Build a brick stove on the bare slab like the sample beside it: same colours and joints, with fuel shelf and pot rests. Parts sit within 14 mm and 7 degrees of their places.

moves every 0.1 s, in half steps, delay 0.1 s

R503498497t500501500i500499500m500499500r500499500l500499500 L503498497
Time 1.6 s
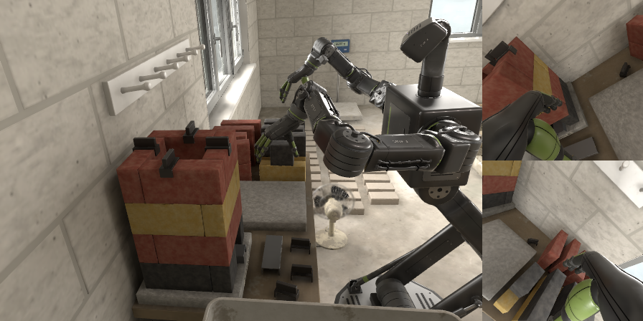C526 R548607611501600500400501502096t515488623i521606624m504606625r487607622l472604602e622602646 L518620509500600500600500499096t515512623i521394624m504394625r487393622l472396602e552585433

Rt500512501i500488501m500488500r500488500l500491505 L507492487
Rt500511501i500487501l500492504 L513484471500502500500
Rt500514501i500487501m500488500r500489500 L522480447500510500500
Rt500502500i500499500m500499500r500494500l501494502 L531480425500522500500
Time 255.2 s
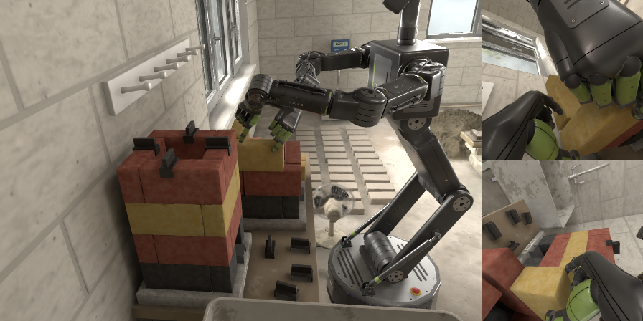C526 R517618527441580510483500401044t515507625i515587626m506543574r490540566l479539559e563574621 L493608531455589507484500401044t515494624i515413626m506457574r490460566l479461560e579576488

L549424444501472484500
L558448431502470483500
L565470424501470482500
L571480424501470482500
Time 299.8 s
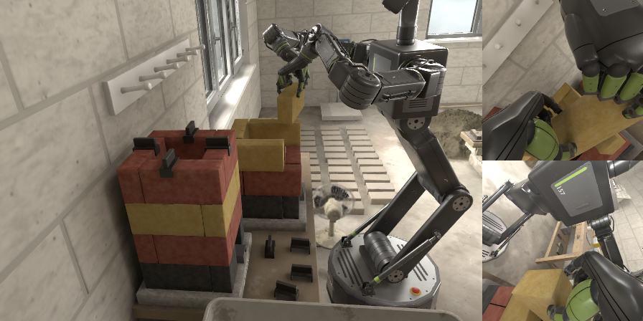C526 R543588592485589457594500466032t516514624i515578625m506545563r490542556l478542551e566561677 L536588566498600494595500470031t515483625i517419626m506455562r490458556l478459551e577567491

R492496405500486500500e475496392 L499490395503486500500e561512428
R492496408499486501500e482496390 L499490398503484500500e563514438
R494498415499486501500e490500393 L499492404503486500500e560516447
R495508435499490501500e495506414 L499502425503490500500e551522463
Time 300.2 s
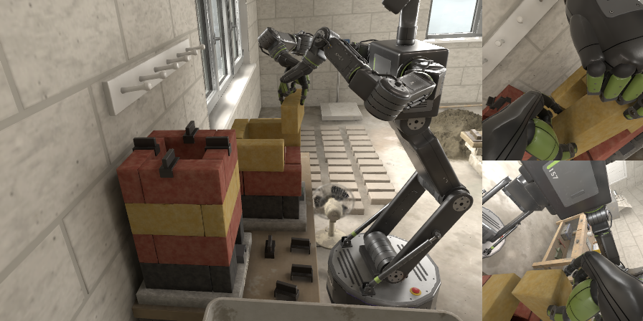C526 R540589570490589456597499477032t516514625i515577625m506545563r490543556l478542551e560560654 L536588543500600497598500480031t516483625i517419626m506455562r490457556l478458551e590570476

R497526459499492501500e499516442 L500520450503490500500
R498552485497492500500e496530466 L499548477501492501500
R500572503497494500500e492544488 L500570494501494501500
R500580508499496501500e496546502 L501578501
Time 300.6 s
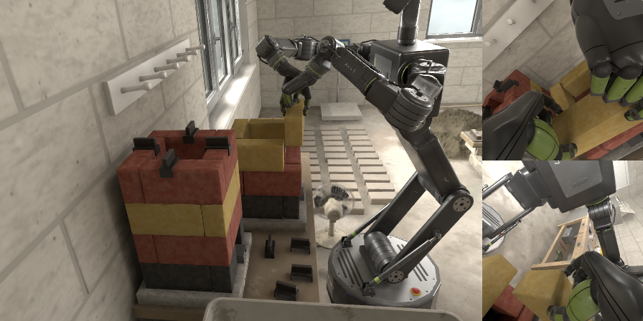C526 R539595558493589455599500483033t516513625i515577625m506545563r490543556l478542551e560563641 L536595531500600500599500486031t515483625i517420626m506455562r490457556l478458551e599575469

R503576508e496540502 L501572501499496501500
R504558507e497532500 L503554500
R506540505 L503534500
R504518507 L503510500
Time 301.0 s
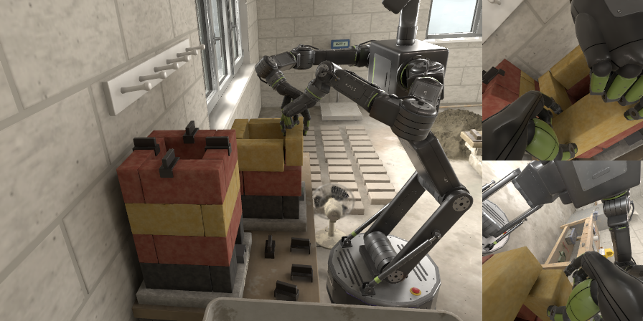C526 R538612558493589455599500485033t516514625i515577625m506545563r490543556l478542551e559571641 L536612531501600500599499488031t516483625i517420626m506455562r490457556l478458551e603581467

Rt499532492i504470492
hold
hold
R505496510 L500492503
R503498511499498501500 L497494506
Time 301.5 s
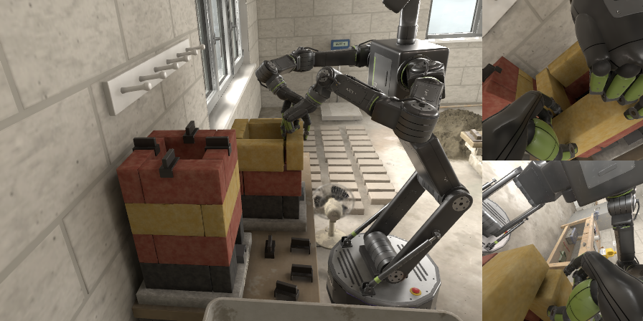C526 R538615558493589455599500485032t516514625i516577625m506545563r490543556l478542551e559573642 L536614531500600500599500489031t516483625i517420626m506455562r490457556l478458551e604581467

R502500515 L497494509500498503500t503467490i501529493
R501502517499498501500 L499494510
R502502515499496501500 L499494510497498503500t503468491
R503502517499496501500 L499494510
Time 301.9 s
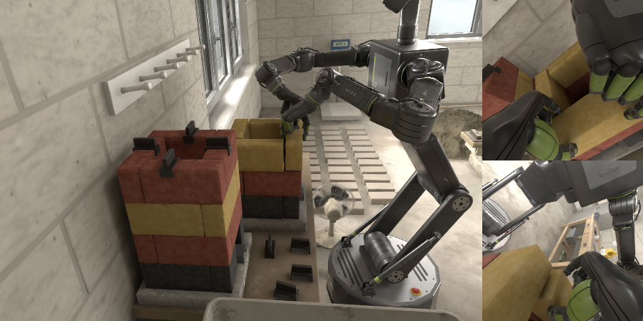C526 R538616559493589454599500485033t515513625i516577625m506545563r490543556l478542551e559574643 L535615532500600500599500489031t516483625i515420626m506455562r490457556l478458551e603582468

R503500517497498503500 L499494510
R502500515 L499494510499498501500
R502502513499498501500 L499496507
R505504510 L500498503499498501500
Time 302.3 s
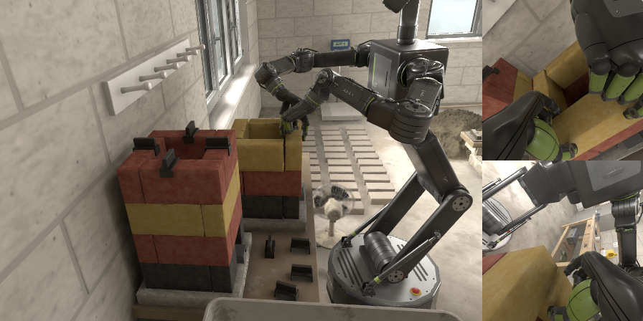C526 R537617561492588453599501486033t515513625i516577626m506545563r490543556l478542551e559575645 L535616534499600499599501489031t516484625i515420625m506455562r490457556l478458551e601583469

R506506508 L501500501
R504508507e500502497 L501504501
R504490504500500500500e500496494 L503488503500500500500
R506488505e500504494 L503488500e497498503
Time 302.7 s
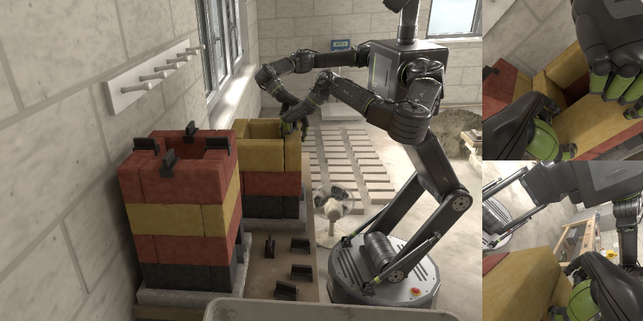C526 R537619562492588453599501486033t515513624i516576625m506545563r490543556l478542551e559575645 L535617535498600498599502490031t515483625i515420625m506455562r490457556l478458551e601584469

Re500504497 Le500498500
L500492503499498501500
hold
hold
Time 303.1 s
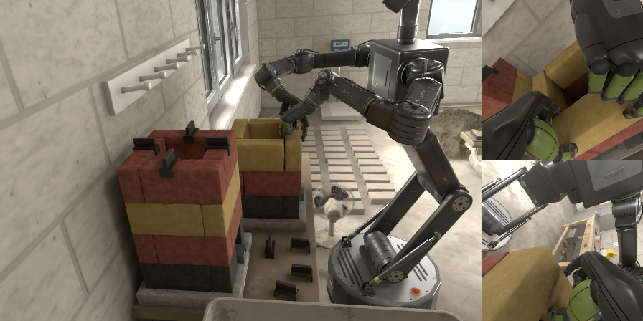C526 R537618562493588453599501486033t515513624i516576626m506545563r490543556l478542551e559576645 L535617534499600498599501490031t516484625i515420625m506455562r490457556l478458551e601583469

R504490504500500500500 L503488503500500500500
hold
Rt501533492i502471492 L503490503
hold
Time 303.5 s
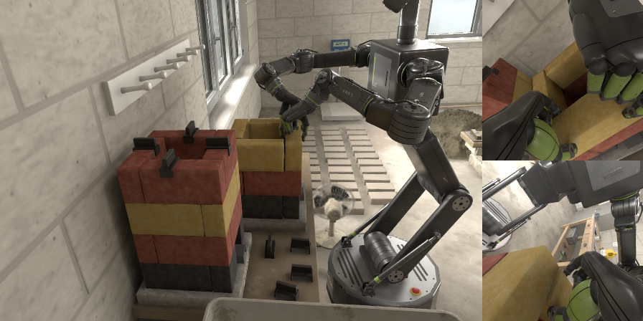C526 R537617561493588453599500486033t515513624i517576626m506545563r490543556l478542551e559576644 L535617534499600498599501489031t516484625i514420625m506455562r490457556l478458551e601583469

R504502504t501529494i502474493 L503498503t502471493i503526495
Rt500514498i501488498 Lt501487498i502512499
Rt500499500i501500500 Lt500501500i500499500
Rt500497500i501503500 Lt500503500i499498500
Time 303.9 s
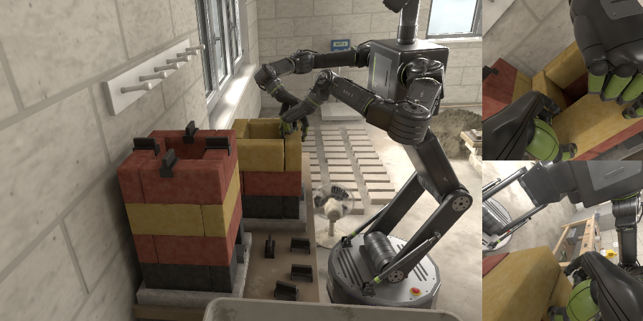C526 R537618562493588453599501486033t515513624i516577625m506545563r490543556l478542551e559576644 L535617535499600498599501489031t515483625i515419626m506455562r490457556l478458551e601584469

Rt499496500i500504500 Lt500504500i499496500
Rt499492500i499510500m500499504r500499502l500499502 Lt500511499i500491499m500501504r500502502l500501501
Rt499494500i499508500m500498507r500500504l500499503 Li501492500m500501506r500503504l501502505
Rt500498500i499505500m500498508r500499504l500499503 Lt500505500i501498500r500502506l500501503
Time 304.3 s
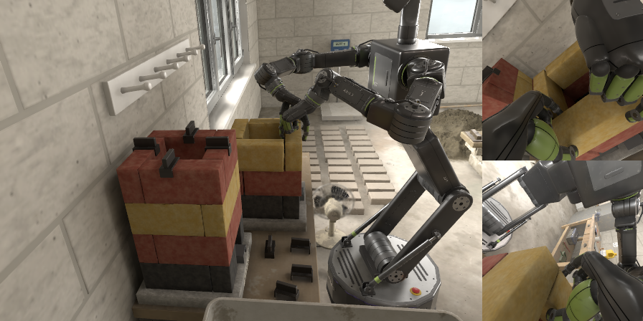C526 R537618562493588453599501486041t515508625i516582626m506545564r490543557l478541552e559576644 L535616534498600498599502490039t515489625i514414626m506455563r490458556l478458551e601583469

Rt500502500m500500506r500497504l501498505 Lm500500506l501502505
R503498503m500500504r500497504l501499504 L501484501t500498500i500503500m500500506r500500503l500500503
Rm500501503r500498504l501499504 L501462501500498503500m500501505r500500502l500500503
Rm500500502r500500502l500500502 L512444492500504503500i500501500r500500502l500500502
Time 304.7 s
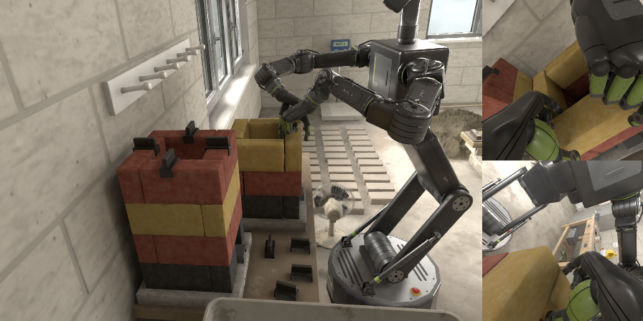C526 R537618562493588453599501486044t515506625i515587626m506543572r490540562l479539557e559576644 L535616534499600498599501490045t515494624i515412626m506456571r490460562l479460557e600583469

Rr500500502 L530438479500512500500r500500502
R504484504499498501500l500500501 L540442472500522500500m500500501r500500502
R503466506r500500502 L543452472500532500500r500500502l500500501
R496452519r500501501 L540462472501538499500
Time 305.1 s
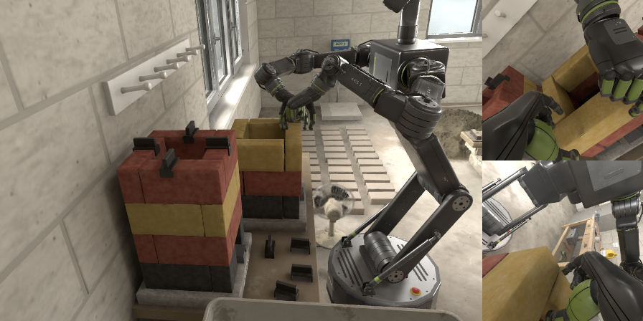C526 R537617562493588453599501487044t515506625i515587626m506543574r490539565l479539559e559576644 L540604530497600498598502481043t515493624i515413625m506457574r490460565l478460558e606578466

R486448539501502501500 L539464473501538499500
R474458563501508501500e501476540 L537466475501538499500l501501501
R465474582500516500500e507484563 L537466475500538500500
R462488591500526500500e508496576 L537464475500538500500
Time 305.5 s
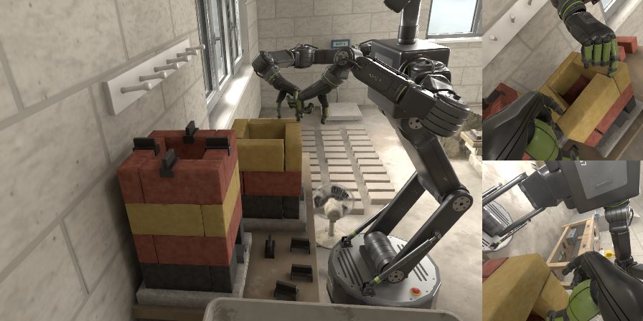C526 R535608567492588453599502486044t515506625i515587626m506543574r491540566l479539560e559571650 L547597525498600500590502457043t515493624i515413625m506457574r490460566l478460559e618576461

R464496586500534500500e511502576 L540464474499538499500
R466502580501536499500e517502573 L540466472499538499500
R469506578501536499500e518506566 L540470472500536497500
R467502576500536500500e522504564 L537468475501528499500e520490496
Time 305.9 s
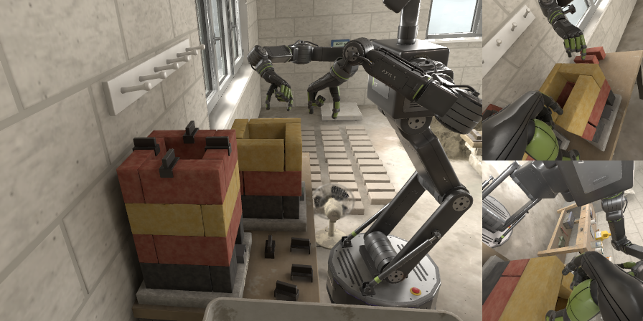C526 R525607588481588457592501462044t515506625i515587626m506543574r491540566l479539560e562571667 L557589518499600500572501430043t515493624i515413625m506457574r490460566l479461560e627574459

R467506579500536500500e524506563 L535472478500518500500
R466504578500536500500e525500556 L524478486e514490497
R467510576501536499500e523506549 L511494497499502499500
R467508576500536500500e526504546 Le492506500
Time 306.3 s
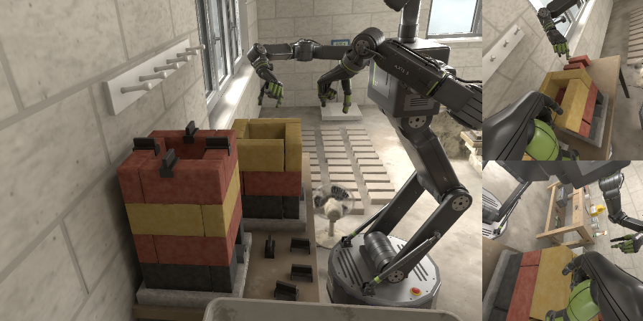C526 R517608605470588464578501438044t515506625i515587626m506543574r491540566l479539560e567571681 L563583513499600501561502421043t515493624i515413625m506457574r490460566l479461560e632572458

R466504575500534500500e524502542 L499496501
R467510576501534499500e524504539 Le493508502
R466506575500536500500e528500537
R469518575500536500500e524508533
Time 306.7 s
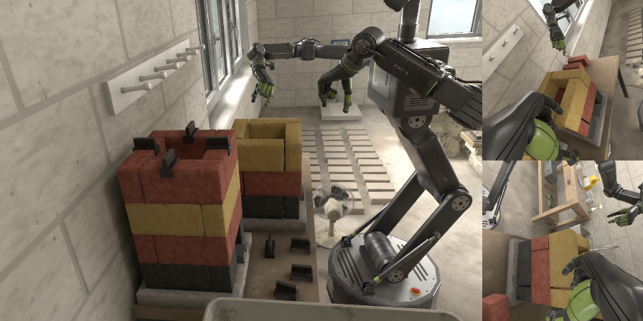C526 R509610622462589473559501419044t515506625i515587626m506543574r491540566l479539560e573572691 L563583513499600500561501420043t515493624i515413625m506457574r490460566l479461560e631572458

R467522573500536500500e521508528
R469532569500536500500e518510525 L503498503
R471544563500536500500e518514522
R475552556500536500500
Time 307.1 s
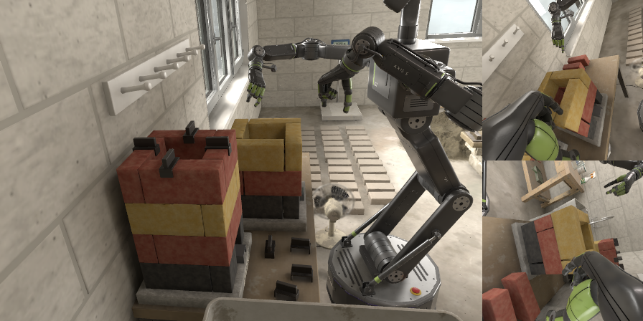C526 R501615638456589485535501406044t515506625i515587626m506543574r491540566l479539560e578574698 L563583513499600500561501421043t515493624i515413625m506457574r490460566l479461560e631573458

R478560548500536500500
R484570537500536500500
R488576527500536500500
R491580519500536500500
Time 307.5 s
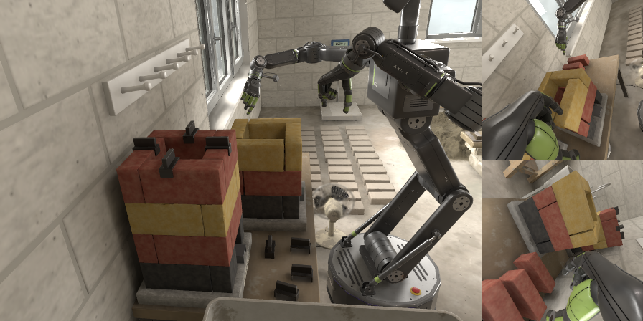C526 R496629649455589497508501400044t515506625i515587626m506543574r491540566l479539560e582579702 L563584513499600500561501421043t515493624i515413625m506457574r490460566l479461560e631573458

R495586512500536500500e504520501
R499590504500530500500e497518494
R500592500500522500500
R503580500500514500500
